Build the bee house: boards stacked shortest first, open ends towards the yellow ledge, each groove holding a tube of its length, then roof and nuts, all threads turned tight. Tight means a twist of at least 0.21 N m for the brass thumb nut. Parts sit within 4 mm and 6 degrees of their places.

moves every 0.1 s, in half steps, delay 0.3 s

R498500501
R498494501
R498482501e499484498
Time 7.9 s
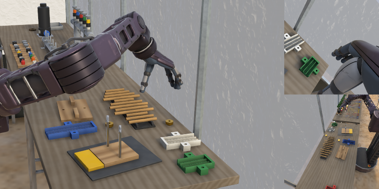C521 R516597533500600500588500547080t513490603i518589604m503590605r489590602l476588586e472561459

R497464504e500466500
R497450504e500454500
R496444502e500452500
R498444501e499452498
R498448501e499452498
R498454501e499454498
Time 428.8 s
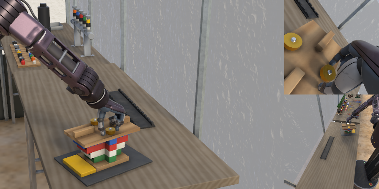C521 R483636545500600500569500573024t513513604i513565605m505536561r492535553l482532547e421548516

R499500503500424500500
R499500503500422500500r500499501
R499500503500428500500l500501501
R499500503498452501500
R498500501498480501500
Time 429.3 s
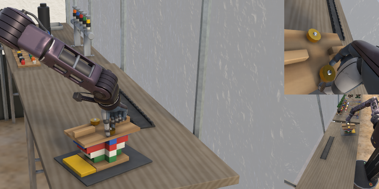C521 R483635545500600500511500599024t513514604i513564605m505537562r492534555l482532549e428557518

hold
R496498502500500500500
hold
hold
hold
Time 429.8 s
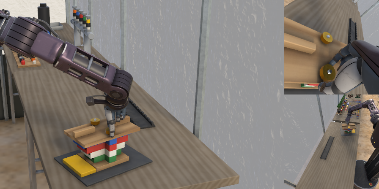C521 R483635545500600500483500599024t513514604i513564605m505537562r492533556l482533550e432560519

Rt500505500i499495500
hold
Rt500505500i500495500
Rt500504500i500494500
Rt500504500i500494500
Rt500504500i500499500
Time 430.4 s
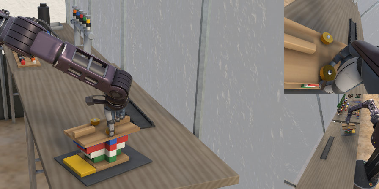C521 R483635545500600500483500599017t513518605i512560605m505537562r492533556l482533550e431560519

R499500503t500507499i501491498
Rt502524492i504475491m500500498r500500498l500500498
Rt504537482i507462480m500500497
Rt506541477i509460475r500500497
R499498503500506500500t506542476i509459474m500500497l501500498
R499498503500518500500t506541477r500500498e490498494
R499498503500526500500m500500497r500500498l501500498
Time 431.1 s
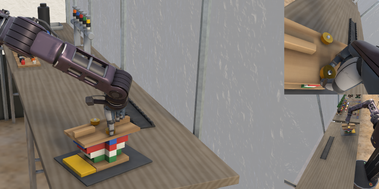C521 R483636545500600500483500599011t512523604i513556605m506537560r492533554l482533548e432560519

R500498504500530500500r500500498l500500498
R500498504500526500500
Rt510540477m500500498r500500498l500500498
hold
hold
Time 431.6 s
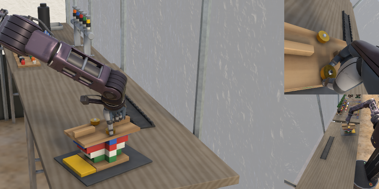C521 R482636545500600500502500600010t508523604i514556605m506537556r492533551l482533546e428558518

R502498504499514498500t513540477m500501498r500501498l500501499
R502498504499526498500
R502498504500534500500
R502498504500536500500
R502498504500536500500t515541476i508459474r499501499l500501499
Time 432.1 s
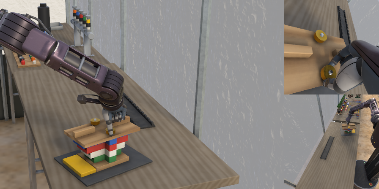C521 R482636545500600500511500599011t508523604i514556605m506538553r492534548l482534544e427557517

R502498504498534501500
R502498504500522500500
Rt517541476i508460476r500501500
R503498501499504498500
hold
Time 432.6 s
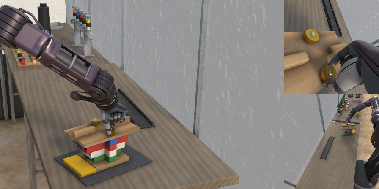C521 R482636545500600500536500593011t506523604i514556605m506538553r491535547l482535543e423553516

hold
hold
Rt510524492i503477492
Rt499500500i500499500
Rt500498500i499502500
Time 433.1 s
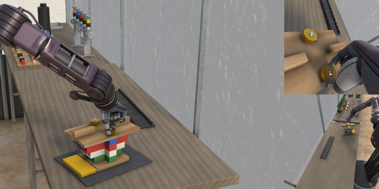C521 R482636545500600500537500593011t508523604i514556605m506538553r492536547l482535543e423553516

Rt499496500i498504500
Rt501488499i498510499m500499502r500500501l500500501
R499500503t504487499i498513499m500500505r500499504l501498502
Rt504493500i498507500m500500505r500499503l500498504
Rt503499500i499500500m500500505r500499505l500499503
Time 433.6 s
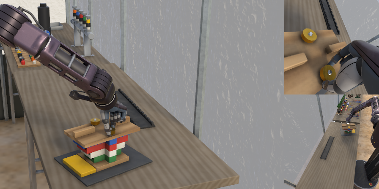C521 R483635545500600500538500593019t508518604i515561606m506537553r492536547l482535543e423553516

R499490503m500500504r500499504l500500502
R499476503t501502501m500499504r500499504l500500501
R500458500r500500502l500500501e485486496
R500442500l500500501e480480496
R500434487500494500500t501488500i500513500r500500501l500500501e480482496
